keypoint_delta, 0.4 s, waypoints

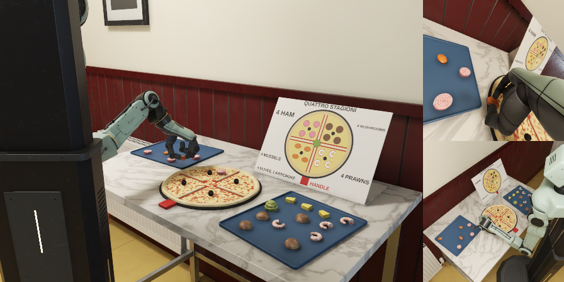R -112 484 1336, 0 100 0, 99 0 13, 7, tips 22 37 129, 24 71 130, 8 54 76, -13 52 68. Base. Camera 1390, 0 29 96, 100 1 0

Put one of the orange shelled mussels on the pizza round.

R535500394511500493491500509t501507497i501495498m500500501r500500500 B500500500
